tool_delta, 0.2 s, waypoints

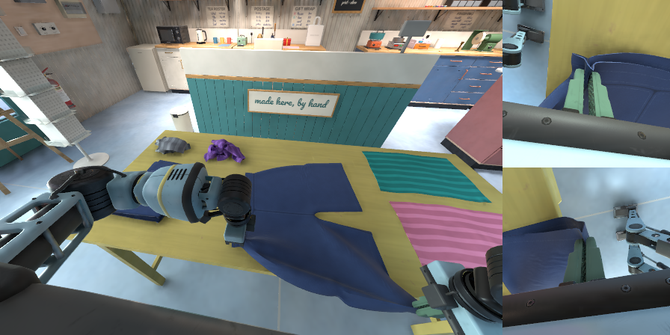R 370 470 57, 0 100 0, -15 0 -99, 2. L -34 504 229, 0 100 0, 14 0 99, 8. Base. Head 9 43. Camera 1368, 0 68 73, 100 0 0

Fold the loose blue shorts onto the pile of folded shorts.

R501509500500500500498 L500487500500500500496 B500500500
